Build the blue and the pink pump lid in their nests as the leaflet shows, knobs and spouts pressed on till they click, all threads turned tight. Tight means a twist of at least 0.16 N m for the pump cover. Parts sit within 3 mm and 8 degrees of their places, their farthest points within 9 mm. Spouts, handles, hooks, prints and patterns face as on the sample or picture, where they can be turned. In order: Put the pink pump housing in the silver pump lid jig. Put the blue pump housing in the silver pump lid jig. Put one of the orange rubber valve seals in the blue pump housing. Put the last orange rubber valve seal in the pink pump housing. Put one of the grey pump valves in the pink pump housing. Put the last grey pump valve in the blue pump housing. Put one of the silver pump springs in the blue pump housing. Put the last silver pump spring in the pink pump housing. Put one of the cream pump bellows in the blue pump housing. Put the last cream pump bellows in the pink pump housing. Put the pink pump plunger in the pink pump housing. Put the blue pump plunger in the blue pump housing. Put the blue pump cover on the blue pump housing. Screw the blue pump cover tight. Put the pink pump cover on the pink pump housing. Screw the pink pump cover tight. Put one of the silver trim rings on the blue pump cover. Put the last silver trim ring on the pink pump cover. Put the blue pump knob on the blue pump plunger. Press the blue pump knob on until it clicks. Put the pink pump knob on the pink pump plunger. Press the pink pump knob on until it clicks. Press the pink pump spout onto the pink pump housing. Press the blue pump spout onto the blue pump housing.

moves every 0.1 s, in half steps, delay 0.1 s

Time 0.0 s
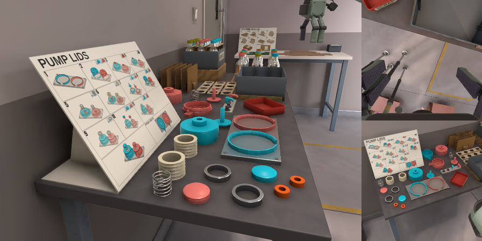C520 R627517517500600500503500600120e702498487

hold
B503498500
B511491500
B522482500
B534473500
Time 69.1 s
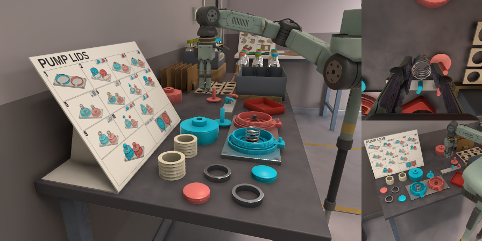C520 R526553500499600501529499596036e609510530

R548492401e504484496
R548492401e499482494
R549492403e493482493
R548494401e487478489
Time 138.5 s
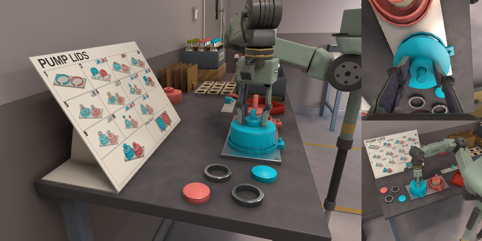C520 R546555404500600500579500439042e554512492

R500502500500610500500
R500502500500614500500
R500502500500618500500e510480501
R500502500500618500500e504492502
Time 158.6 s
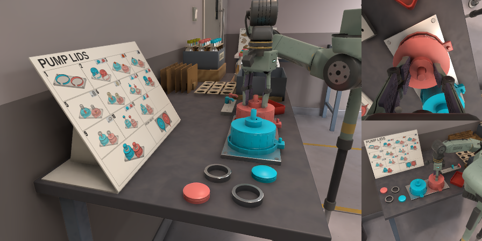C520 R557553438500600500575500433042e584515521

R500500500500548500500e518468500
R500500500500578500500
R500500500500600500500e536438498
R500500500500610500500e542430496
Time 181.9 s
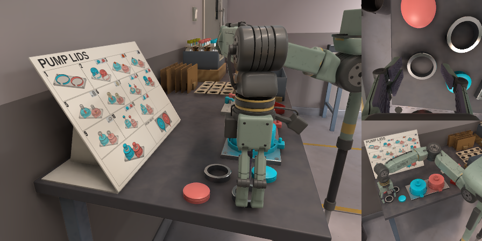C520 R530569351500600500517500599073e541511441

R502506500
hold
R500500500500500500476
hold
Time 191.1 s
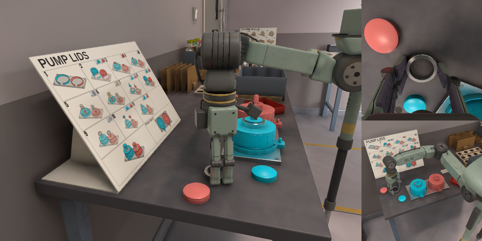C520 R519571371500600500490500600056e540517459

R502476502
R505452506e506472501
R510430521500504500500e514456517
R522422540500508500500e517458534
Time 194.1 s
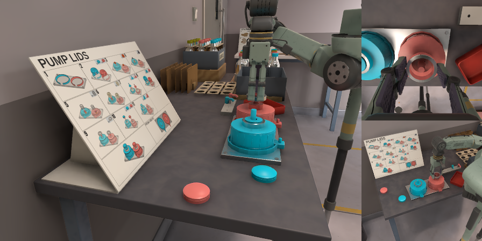C520 R556548438500600500529500596056e587508521

R500518500
R500518500
R500520500
R500522500
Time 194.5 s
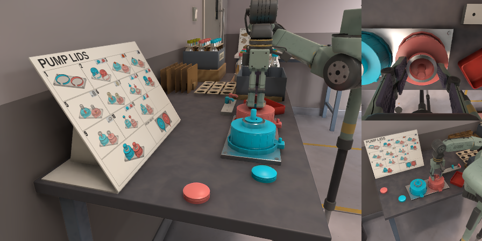C520 R556552438500600500529500596056e587510521

R500524500
R500522500
R500520500
hold
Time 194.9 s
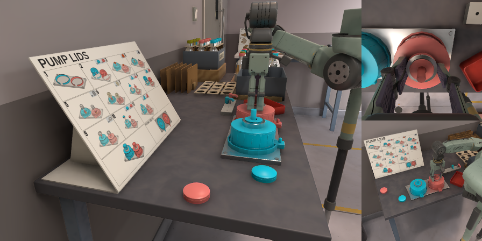C520 R556555438500600500530500596056e587511522

hold
hold
R500508500
R500500500500498498512
R500498500
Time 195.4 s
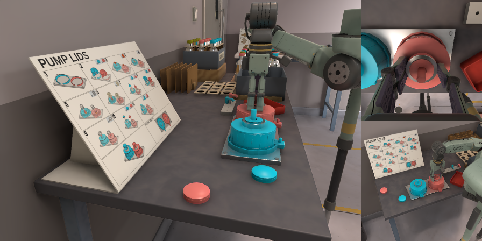C520 R556555438500600500530500595056e587511522

hold
hold
hold
hold
R500478500
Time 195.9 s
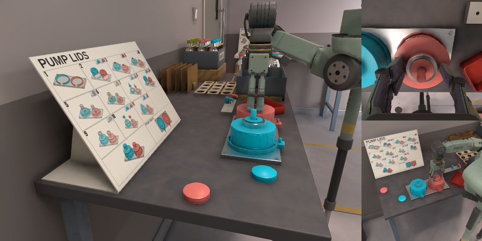C520 R556555438500600500529500596068e587511522

R500454498
R499440492500498502497e499464488
R499446486500496500500e492464483
R493462471500494500500
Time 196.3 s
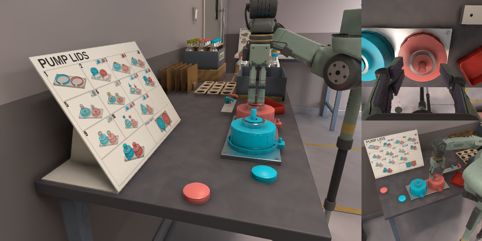C520 R556547438500600500529500596068e586507520

R489480451500490500500
R487494425500484500500
R483498405500480500500
R479502394500476500500
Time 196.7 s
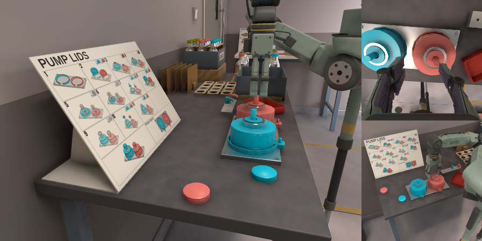C520 R554542428500600500522500598065e578501512

R479502388500476500500e424472405
R478500384498474500500e430476398
R478500384498474502500e433488396
R479510386498474502500e423524389
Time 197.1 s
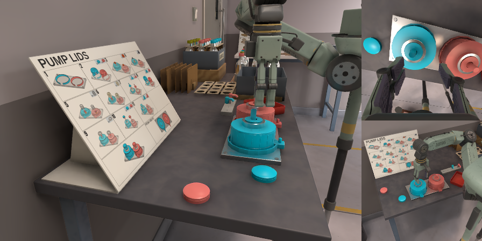C520 R550542405501600501505499600065e562496493

R479524388498476500500e429536392
R480546397498478500500
R483564409498480502500
R487578429498484502500
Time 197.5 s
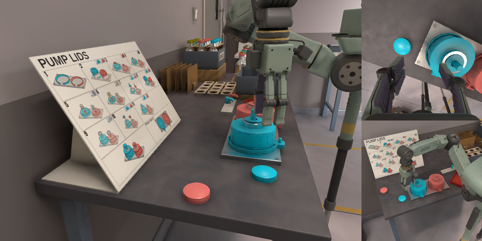C520 R546546382501600501487499599065e548500471

R489580447498488500500
R491568467498492500500e485530473
R496552480
R499526492
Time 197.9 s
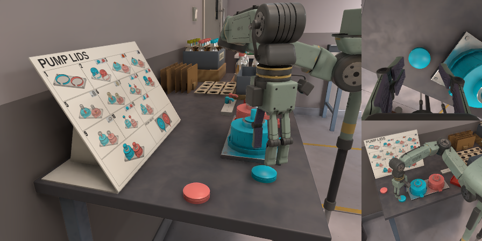C520 R544561370501600501478500598065e543508460

hold
hold
hold
R498514502
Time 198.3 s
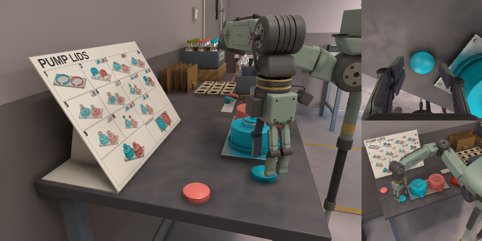C520 R544565369500600500478500598065e543509460

R498528502
R498534500
R500528500
R502516500
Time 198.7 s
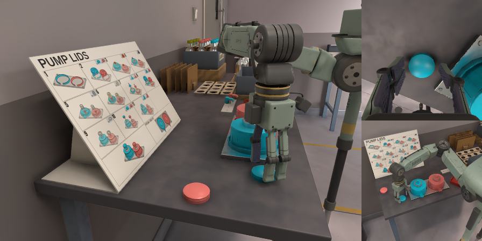C520 R543569370500600500478500598065e542511460

hold
R500500500
R500500500500500500481
hold
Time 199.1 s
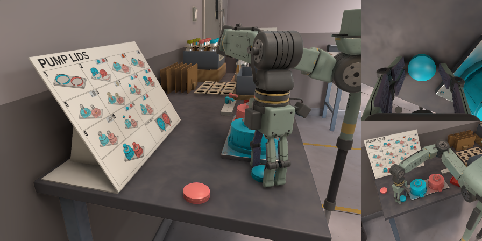C520 R544571369500600500478500598065e542513460

hold
hold
hold
hold
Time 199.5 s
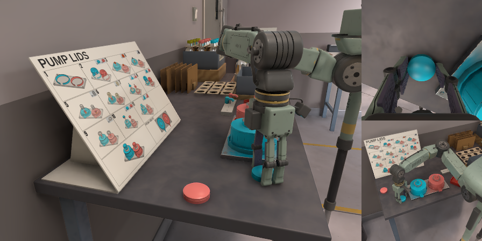C520 R544571369500600500478500598051e542513460

hold
hold
R500478500
R500456504
R499432514500504500500e513462511
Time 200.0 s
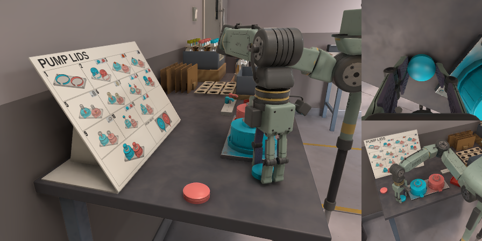C520 R544568369500600500478500598050e542512460

R501424528500510500500
R501420548500516500500
R503428566502522500500
R503432576502526500500
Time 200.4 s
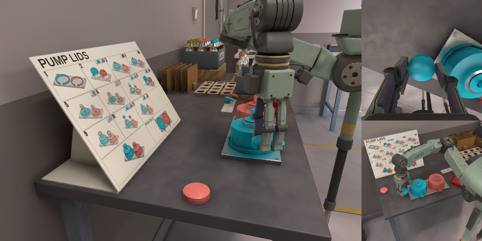C520 R544553377500600499486501599050e545505465

R505440574502526500500e537468565
R504450566500524498500e536472559
R504462558500520498500
R502476558502520500500
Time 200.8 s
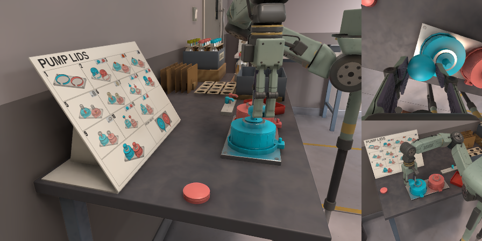C520 R545541391500600499504501600050e552498479

R502488560502520500500
R503498552502518500500
R502508538500512498500
R502508518500506500500
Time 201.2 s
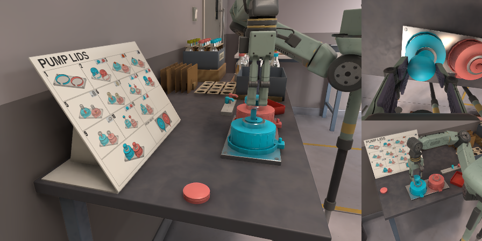C520 R545539402500600500517500599050e558498489

R501504506
hold
hold
R500510500
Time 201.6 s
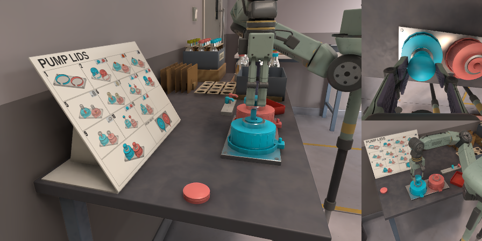C520 R546540404500600500518500598050e559498491

R500520500
R500524500
R500518500
R502514500
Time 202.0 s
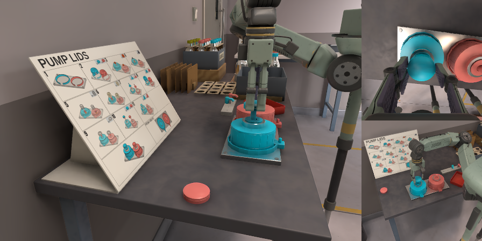C520 R545544404500600500518500598050e559500492

R502512500
R502508500
hold
hold
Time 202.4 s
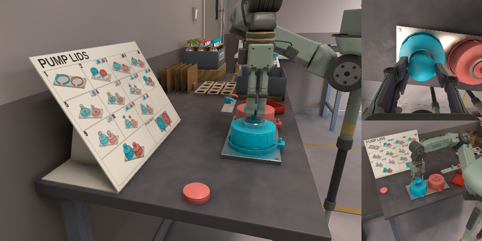C520 R546546404500600500518500598050e559501492

R500500500500500500510
hold
hold
hold
hold
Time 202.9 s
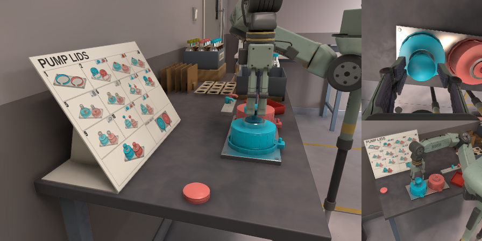C520 R546546404500600500518500598061e559501492

R500492498
R500484500
R500480500e506486497
R500484500
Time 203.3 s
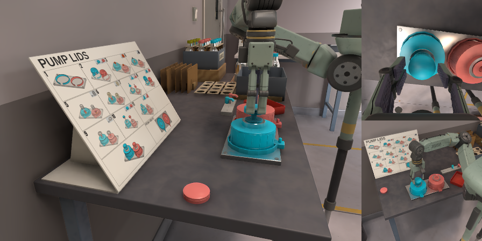C520 R546544404500600500518500598060e559500492

R500488500
hold
R500498500
R500500500500500500460
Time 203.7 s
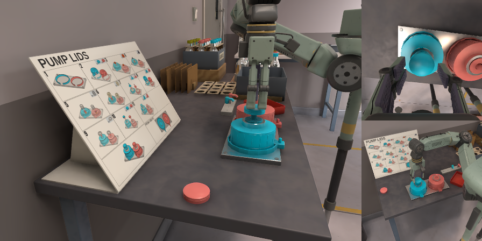C520 R546542404500600500518500598060e559499492

R500500500500500500460
R500500500500500500460
R500500500500500500460
hold
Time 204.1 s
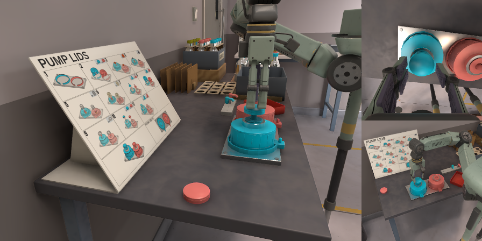C520 R546542404500600500518500598049e559499492

hold
hold
hold
hold
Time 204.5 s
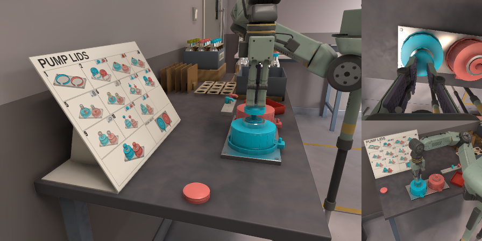C520 R546542404500600500518500598016e559499492

R500502500
R500504500
R500508500
R500508500
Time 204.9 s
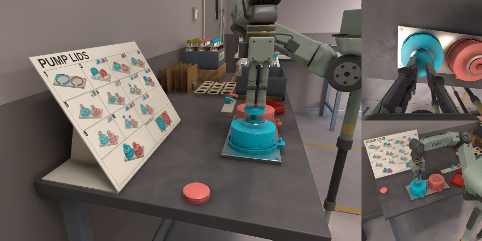C520 R546542404500600500518500598017e559499492

R500506500
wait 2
R500508500
R500514500
R500520500
R498526500
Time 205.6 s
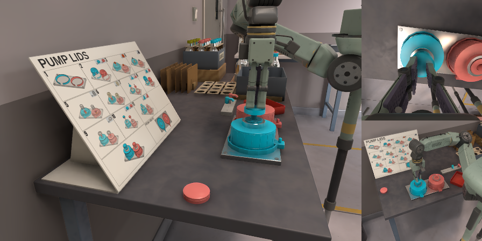C520 R546543404499600500518500598017e559499492

R498530500
R500534500
hold
hold
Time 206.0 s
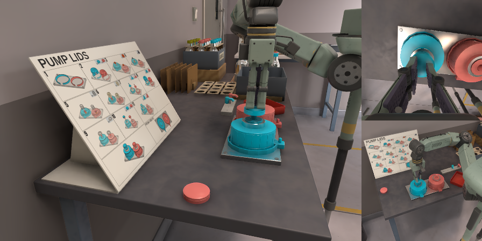C520 R546543404499600500518501598017e559500492

R498512500
R496492496502500498540
R488476485500500498540
R479464474500502500540
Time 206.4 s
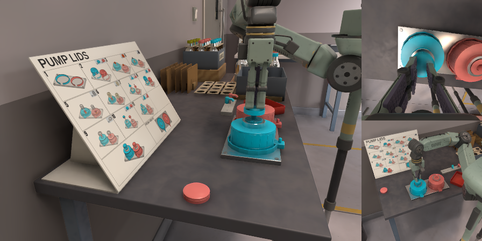C520 R545542403500600500518500598021e559500491

R466478457500504500540e483476453
R452498440500504500534
R443518429500504500500
R438528422500504502500
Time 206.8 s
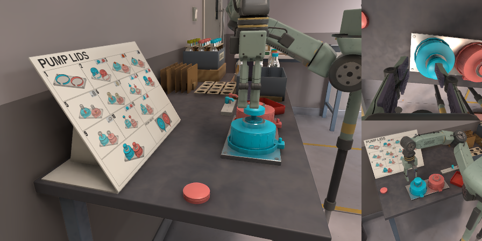C520 R537539393501600500521500598055e555496482

R438538422498506502500
R440546423
R438552424498504500500e470522423
R438554422500504502500
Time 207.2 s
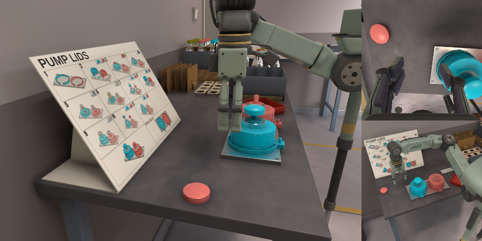C520 R525547378501600500524500597066e547499466

R438552424500506502500
R440552425498506502500
R445548433
R454544440498504502500
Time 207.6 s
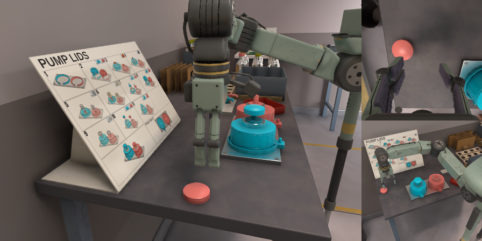C520 R512557362501600501528499596066e542505449

R466538457
R477532472e499512470
R489518487e501502488
Re500500498
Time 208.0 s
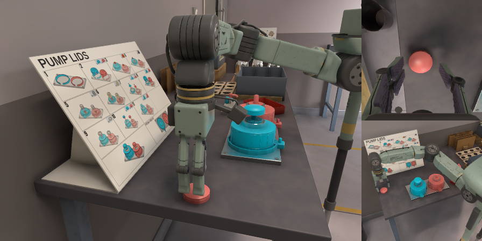C520 R506565354501600501529499596066e541511437

hold
hold
R500514500
R500526500
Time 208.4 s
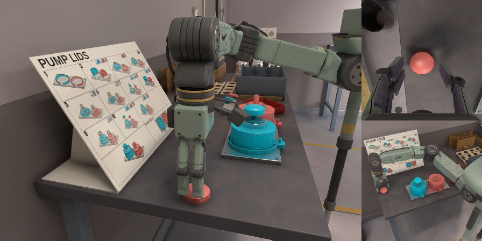C520 R506565354500600500529500596066e541511437

R500534502
R500528502
R500516500
R500506500
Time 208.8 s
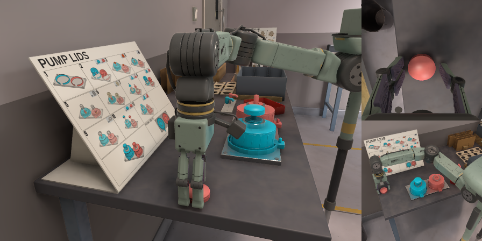C520 R506571354500600500529500596067e540514438

hold
R500500500500500500479
hold
hold
hold
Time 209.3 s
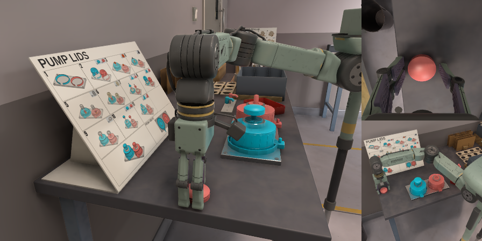C520 R506571354500600500529500596063e540514438

hold
hold
hold
hold
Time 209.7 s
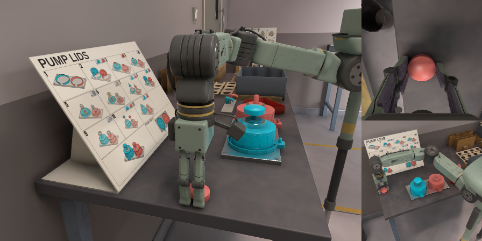C520 R506571354500600500529500596050e540514438

R500478502
R503454506
R512436519e510462519
R524432538
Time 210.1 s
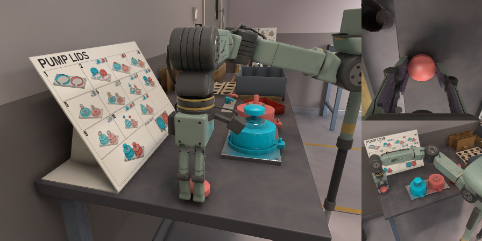C520 R506567354500600500529500596050e540512438

R536436561
R546446578
R553452589e519466595
R555454591e526466596
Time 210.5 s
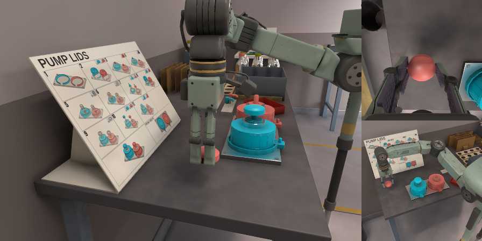C520 R513554366499600500529501596050e543505451

R555454591e531470591
R553456591e535476589
R555458591e541478588
R555460593
